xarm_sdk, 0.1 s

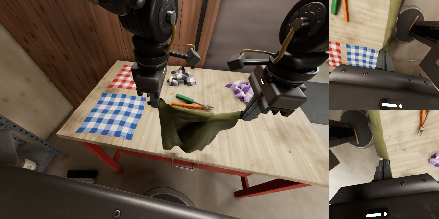R 359 -164 1077, 1 0 -100, 100 0 1, 2. L 360 85 1077, 1 0 -100, -100 -1 -1, 2. Base. Camera 125 14 1339, 63 12 -77, 18 -98 0
right.set_servo_cartesian([359.5, -164.1, 1076.6, 179.2, 0.2, 90.2])
right.set_gripper_position(14)
left.set_servo_cartesian([360.1, 85.0, 1076.8, -179.7, 0.3, -89.4])
left.set_gripper_position(15)
base.move(0.0, 0.0, 0.0)

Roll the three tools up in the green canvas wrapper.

right.set_servo_cartesian([364.2, -164.1, 1056.6, 180.1, -0.1, 90.2])
right.set_gripper_position(0)
left.set_servo_cartesian([365.2, 84.6, 1056.2, -179.9, 0.1, -89.4])
left.set_gripper_position(0)
base.move(-0.1, 0.0, 0.0)
